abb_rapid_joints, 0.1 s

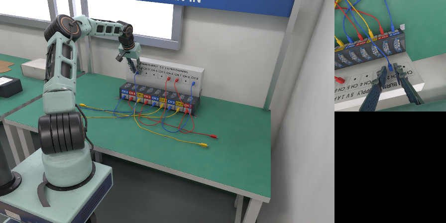R joints -39 54 -54 67 49 49 -13, 770 134 172, 50 0 -86, 0 100 0, 26. Torso joints 291. Base. Camera -406 -434 674, 82 26 -50, 34 -94 6
MoveAbsJ [-39.3,54.2,-54.0,66.5,49.1,48.6,-13.2], vmax, fine, tool0;
g_MoveTo 25.9;
Set_torso [290.9];
Set_base [0.0,0.0,0.0];

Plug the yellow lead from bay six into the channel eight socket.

MoveAbsJ [-40.6,51.8,-54.9,68.8,49.9,49.3,-17.1], vmax, fine, tool0;
Set_torso [289.9];
Set_base [0.2,0.0,0.0];
